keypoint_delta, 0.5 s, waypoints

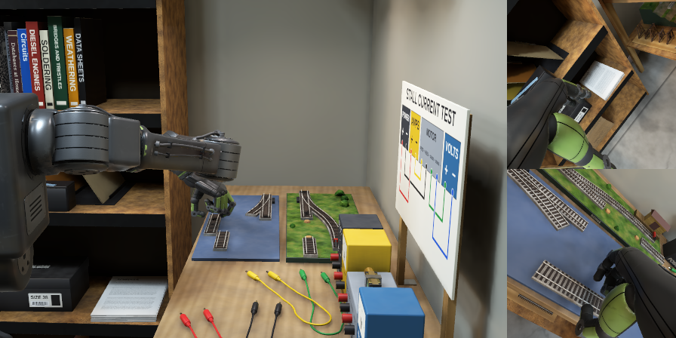R -109 480 1427, 0 100 0, 100 0 -3, 22, tips 17 21 107, 16 73 108, 7 44 74, -10 40 66, -22 39 59. L -563 400 1319, 0 100 -1, -42 -1 -91, 96, tips 15 12 123, 21 -106 124, 4 -106 125, -12 -107 122, -28 -104 102. Base. Camera 509, 0 24 97, 100 0 0

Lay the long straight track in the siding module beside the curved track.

R499526502495499499504499499t500499500i500501500m500500500r500500499l500500500 L500500500t500500500i500500500m500500500r500500500l500500500 B500500500
